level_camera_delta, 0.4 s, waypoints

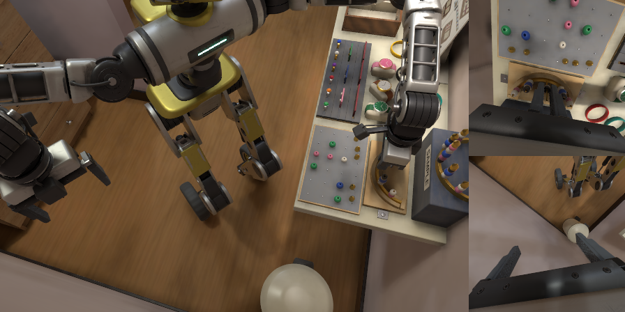R -340 541 222, 0 100 0, 82 0 57, 110. L 292 741 368, 0 100 0, 29 0 96, 12. Base. Camera 812, -8 88 47, 100 9 0

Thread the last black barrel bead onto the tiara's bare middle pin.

L500529500500500500515 B500500500
